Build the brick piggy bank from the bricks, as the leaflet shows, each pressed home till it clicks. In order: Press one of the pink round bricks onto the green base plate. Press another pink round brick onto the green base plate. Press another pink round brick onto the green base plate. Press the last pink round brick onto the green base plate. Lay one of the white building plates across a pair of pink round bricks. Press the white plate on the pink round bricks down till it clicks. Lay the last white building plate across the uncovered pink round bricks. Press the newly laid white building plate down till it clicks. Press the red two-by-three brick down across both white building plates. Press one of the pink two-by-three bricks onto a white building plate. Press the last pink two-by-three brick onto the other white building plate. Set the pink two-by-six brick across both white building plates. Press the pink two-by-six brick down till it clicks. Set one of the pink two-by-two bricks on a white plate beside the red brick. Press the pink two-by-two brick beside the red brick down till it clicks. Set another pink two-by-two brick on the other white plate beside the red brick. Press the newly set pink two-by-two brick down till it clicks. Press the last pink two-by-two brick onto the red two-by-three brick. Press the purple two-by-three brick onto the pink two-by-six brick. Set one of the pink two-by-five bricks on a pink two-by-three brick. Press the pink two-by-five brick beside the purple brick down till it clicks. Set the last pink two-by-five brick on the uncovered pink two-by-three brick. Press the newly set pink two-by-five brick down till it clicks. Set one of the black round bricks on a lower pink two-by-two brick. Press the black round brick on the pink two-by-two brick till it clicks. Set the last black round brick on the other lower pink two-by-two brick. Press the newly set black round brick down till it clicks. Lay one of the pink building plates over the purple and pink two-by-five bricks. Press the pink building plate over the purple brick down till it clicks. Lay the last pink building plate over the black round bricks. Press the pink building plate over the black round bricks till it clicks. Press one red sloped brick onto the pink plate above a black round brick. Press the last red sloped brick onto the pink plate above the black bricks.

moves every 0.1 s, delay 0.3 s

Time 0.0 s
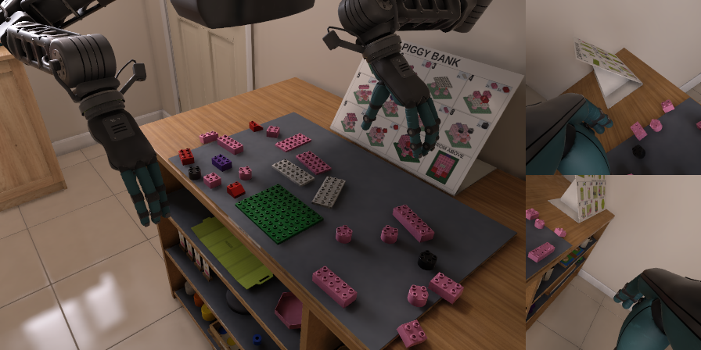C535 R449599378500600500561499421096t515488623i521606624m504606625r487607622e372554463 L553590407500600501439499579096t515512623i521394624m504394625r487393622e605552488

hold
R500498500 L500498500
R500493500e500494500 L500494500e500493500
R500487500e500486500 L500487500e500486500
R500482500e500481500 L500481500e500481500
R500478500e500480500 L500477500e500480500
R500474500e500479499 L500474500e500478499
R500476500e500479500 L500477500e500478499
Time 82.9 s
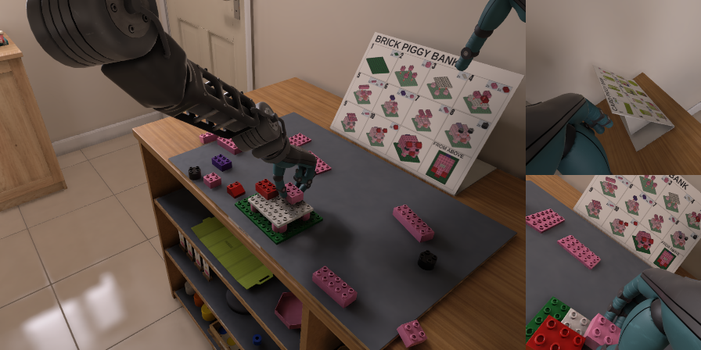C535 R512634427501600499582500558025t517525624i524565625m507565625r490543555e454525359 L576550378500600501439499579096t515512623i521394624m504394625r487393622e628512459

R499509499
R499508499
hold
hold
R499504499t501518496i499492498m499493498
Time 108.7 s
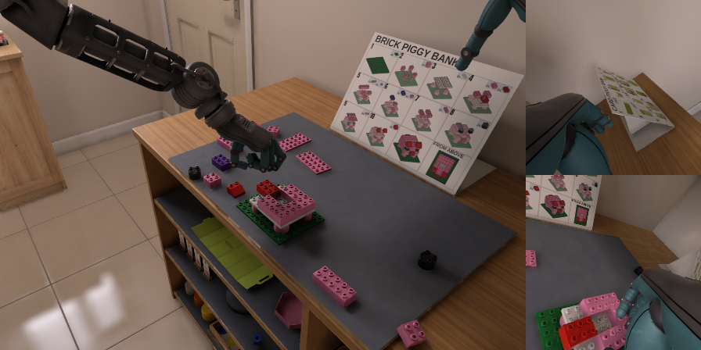C535 R489622430505600499599495487020t517521607i517570608m506544574r490540566e399517403 L576550378500600501439499579096t515512623i521394624m504394625r487393622e628512459

R463510533500470501500t500501500
R469521527500472500500t500499500i500499500
R477529521501474500500t500502499i500496499m500500499r500500499
R488530512501479501500t500502500i500499500m500500499r499500500
R495525503500485501500t500503499i500498499r500500499
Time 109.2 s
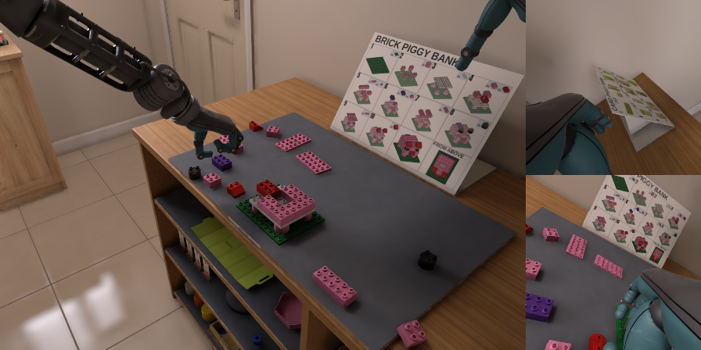C535 R468627448504600501590496543018t517523606i517569608m506544574r490540566e399512398 L576550378500600501439499579096t515512623i521394624m504394625r487393622e628512459

R498515500t501501500i500502500m500500501r500500501
R499505500501498500500
Rt500499501
hold
hold
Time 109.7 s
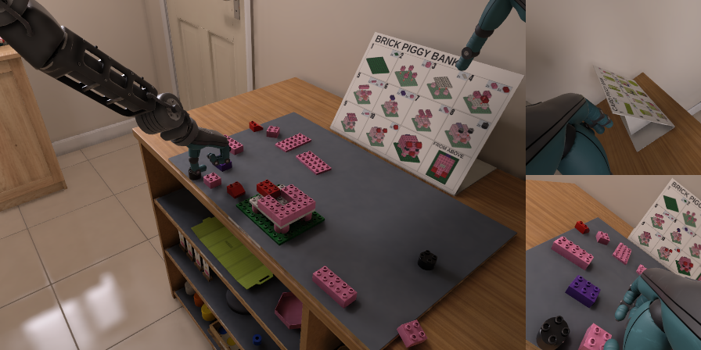C535 R464637451503600503578496563015t517526606i517568607m506544574r490540566e406521392 L576550378500600501439499579096t515512623i521394624m504394625r487393622e628512459

hold
hold
R500507501499500500500t500502500i500499500
R499513502t501507498i501494498m500500498r500500498
R500515502t500503499i500498499m500500499r500500499
R500514500500501501500t501507498i501493498m500500498r500500498
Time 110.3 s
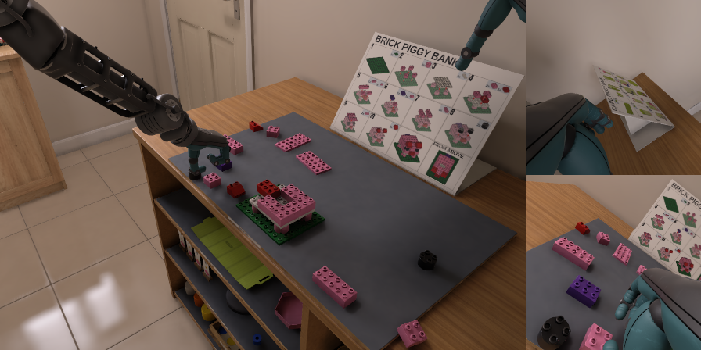C535 R464639450503600503578496563015t517525606i517568607m506544575r490540566e406521392 L576550378500600501439499579096t515512623i521394624m504394625r487393622e628512459

R500510500t500499500i500499500m500500501r500500501
R500506500500500500500t500504499i501495499m500500498r500500498
Rt499496502i499504502m500500501r500500501
hold
Rt500495502i499505503m500500502
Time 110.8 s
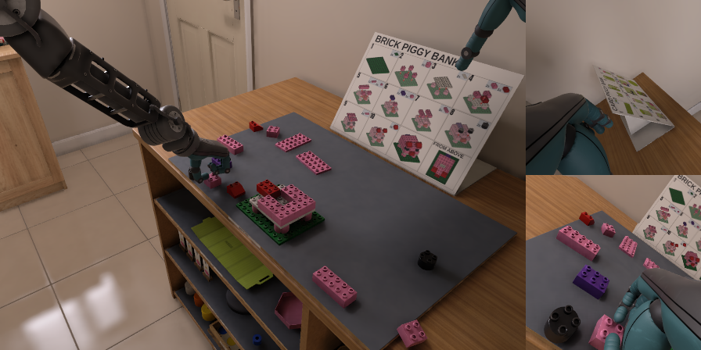C535 R464645451503600502578496563006t518531605i518562606m506543573r490540565e407525397 L576550378500600501439499579096t515512623i521394624m504394625r487393622e628512459

Rt500495502r500500501
hold
R499500499t500495503i500500499
R499499499
hold
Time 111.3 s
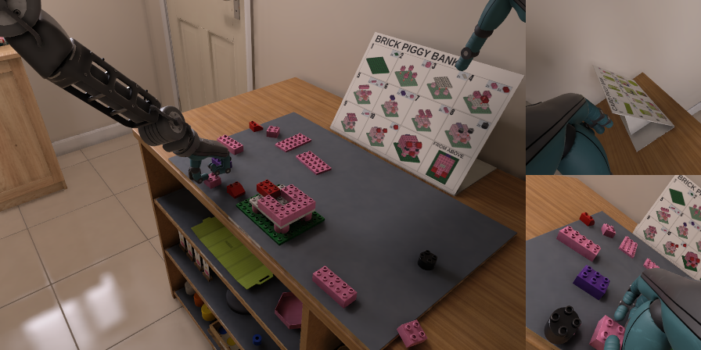C535 R464645451503600503578496563011t517529605i517567608m506543574r490540566e407525396 L576550378500600501439499579096t515512623i521394624m504394625r487393622e628512459

Rt500497502
hold
hold
R501498500
R500495500t500499501
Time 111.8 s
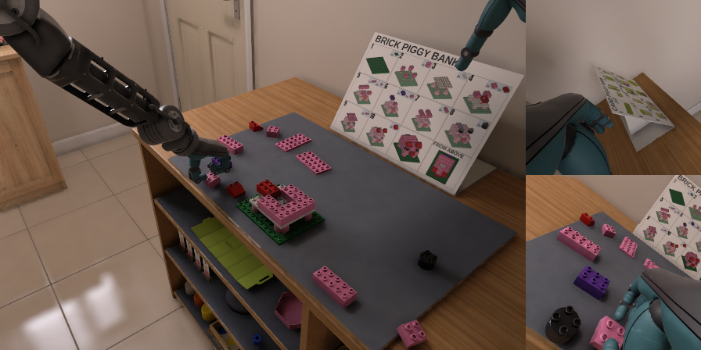C535 R464644451502600502578497563013t517527607i517566607m506543574r490540566e407525396 L576550378500600501439499579096t515512623i521394624m504394625r487393622e628512459

R499496498t500501500
R497499497t500502499
R498501498t500502499
R499502500
R500503500
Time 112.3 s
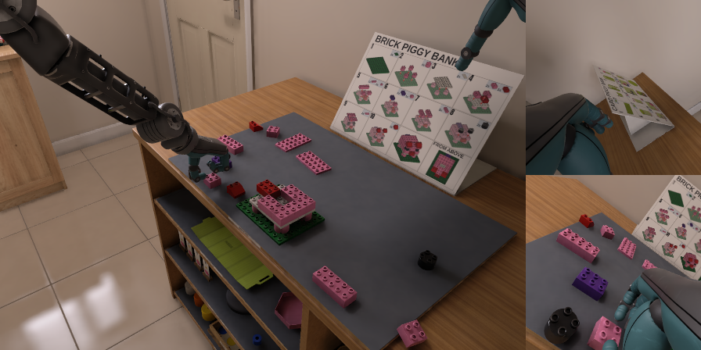C535 R463643450503600502578497563014t517526607i517566607m506543574r490540566e406524395 L576550378500600501439499579096t515512623i521394624m504394625r487393622e628512459

R500503500
R500502500
hold
hold
R502501501
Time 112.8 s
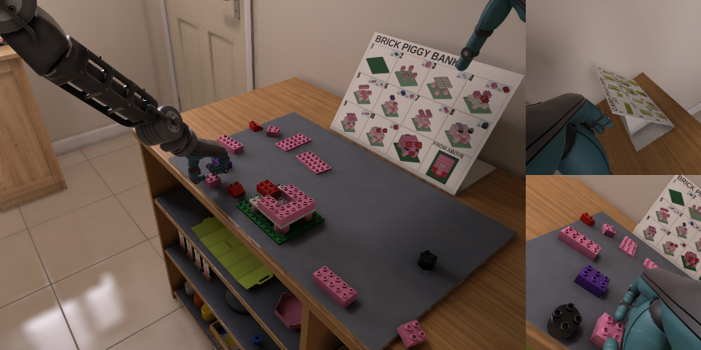C535 R463644450503600502578496563012t517527607i517566607m506543574r490540566e406524397 L576550378500600501439499579096t515512623i521394624m504394625r487393622e628512459

R503502502
R502502502
hold
hold
hold
Rt500504500i500495501
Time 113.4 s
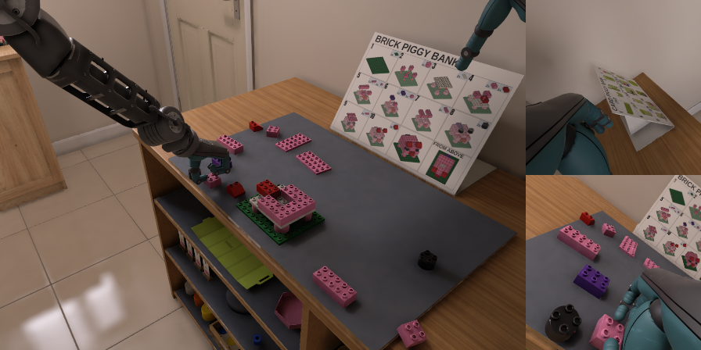C535 R464645451503600502578496563012t517527607i517566607m506543574r490540566e407525397 L576550378500600501439499579096t515512623i521394624m504394625r487393622e628512459

R500501500
Rt500504500i500495500
hold
Rt500500499i500497499
Rt501502498i501495497m500500498r500500498
Rt501504497i501493496m500500497r500500497
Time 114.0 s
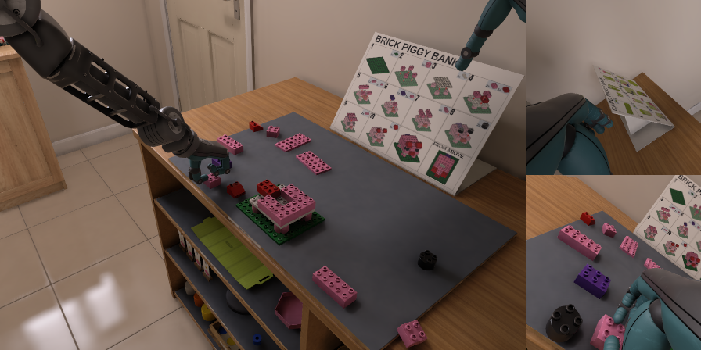C535 R464645451503600502578496563007t517530607i518563609m506543574r490540566e407525397 L576550378500600501439499579096t515512623i521394624m504394625r487393622e628512459

Ri501495498m500500497r500500497
Rt500503498m500500497r500500497
Rm500500497r500500497
Rt500503498i501494497m500500497r500500497
hold
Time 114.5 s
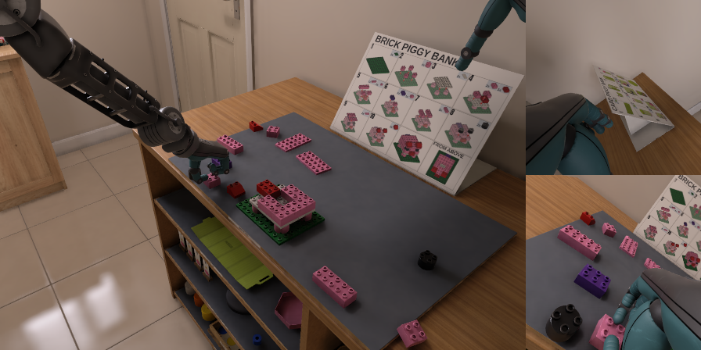C535 R464645451503600502578496563007t518530607i518562608m506543570r490540563e407525397 L576550378500600501439499579096t515512623i521394624m504394625r487393622e628512459

Rt500504498m500500497r500501497
R500498500m500500497
R500495500m500500497r500501498
R502486499t500504497m500501498r500501498
R504474498m500501498
R511468489
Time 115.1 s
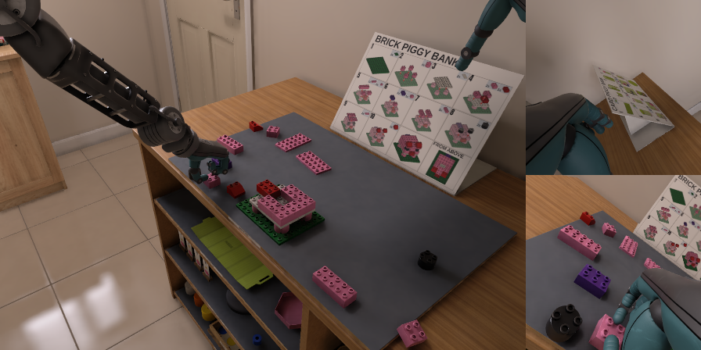C535 R464644451503600502578497563007t518530607i518562608m506544565r490541558e407525396 L576550378500600501439499579096t515512623i521394624m504394625r487393622e628512459

R523467478500501500500e508482469
R534475468e512487471
R540487463500501500500e519496472
R542496461500501499500e523502474
R540500465e525504476
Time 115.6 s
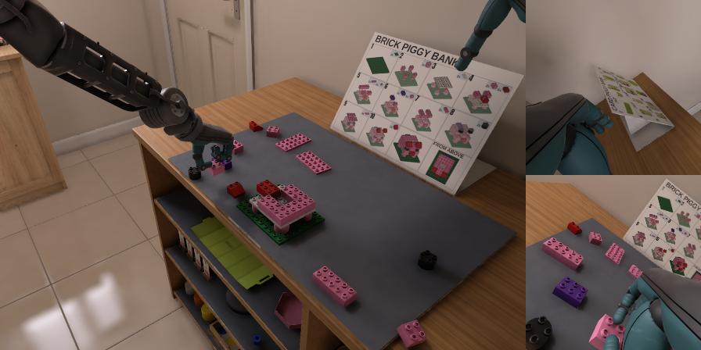C535 R471630444503600502578497562008t518531607i518562608m506545563r490542556e410517382 L576550378500600501439499579096t515512623i521394624m504394625r487393622e628512459

R531503472500501500500e524504480
R522506479
R513506488
R506503495
R501501499
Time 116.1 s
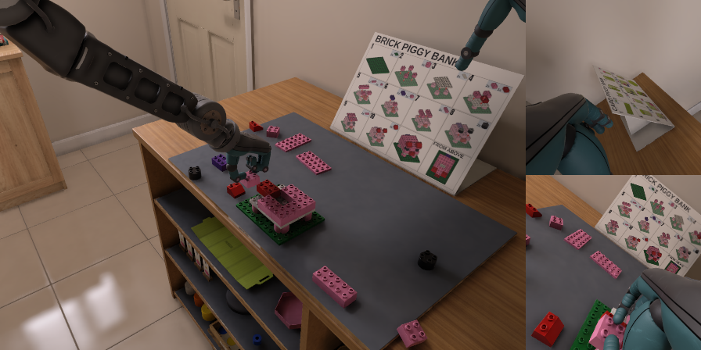C535 R491629426504600501579496561008t518531607i518562608m506545563r490542556e423518370 L576550378500600501439499579096t515512623i521394624m504394625r487393622e628512459

hold
hold
R500501500501498500500
R500503500501496501500
R500509499500497501500
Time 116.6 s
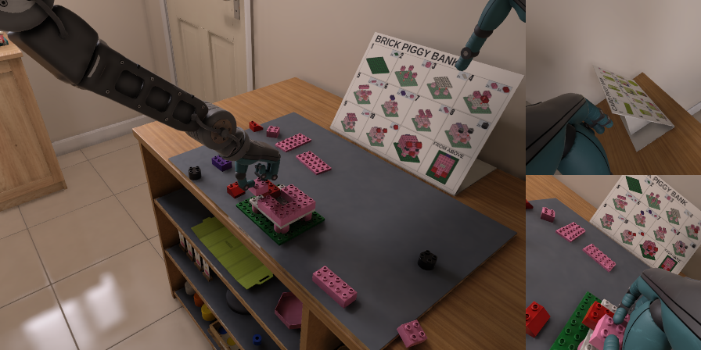C535 R493630424503600502580496560008t518531607i518562608m506545563r490542556e424519369 L576550378500600501439499579096t515512623i521394624m504394625r487393622e628512459

R499514500
R499512501
R500507499
hold
hold
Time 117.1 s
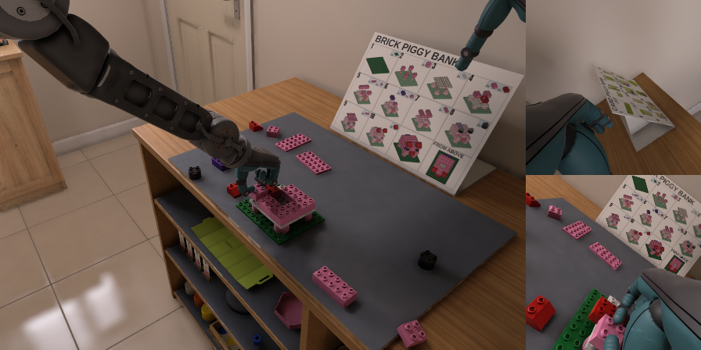C535 R493635424502600502577497563008t518531607i518562608m506545563r490542556e429521368 L576550378500600501439499579096t515512623i521394624m504394625r487393622e628512459

R500500501
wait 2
R501500499
R502500499
hold
R500501500
